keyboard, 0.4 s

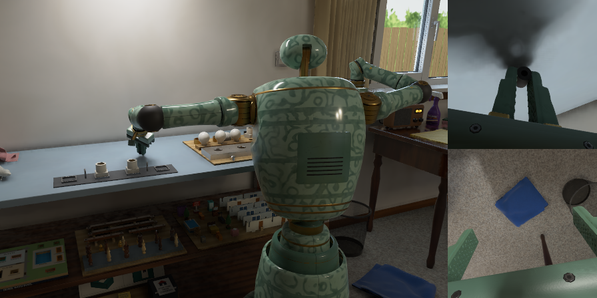R 614 346 1801, 0 100 0, -30 0 95, 110. L -358 494 1643, -11 86 51, -88 -32 36, 14. Base. Camera 522, 0 28 96, 100 -1 0

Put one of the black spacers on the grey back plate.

L> d2 r4 w1 k11 e14 j24 x14
